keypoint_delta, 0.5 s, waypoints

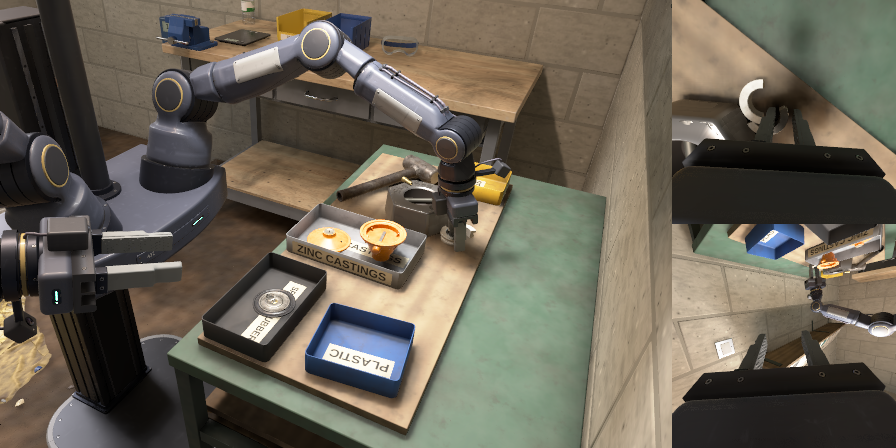R -175 352 461, 90 19 40, -41 0 91, 50. L 268 588 853, 17 99 2, 9 0 -100, 24. Base. Camera 1501, 2 55 84, 100 -4 0

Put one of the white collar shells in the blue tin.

R500500500 L500500500499500509501500490 B500500500
